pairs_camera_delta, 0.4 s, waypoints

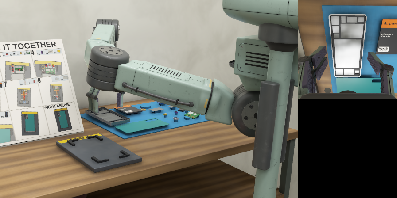R -136 22 1551, -3 97 26, 80 -13 59, 88. Base. Camera 477, 3 -97 -26

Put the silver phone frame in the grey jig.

position x=+0 y=+21 z=+6 rotation rx=+0.0 ry=-0.1 rz=+0.1 | base forward=+0 left=+0 turn_left=+0.0
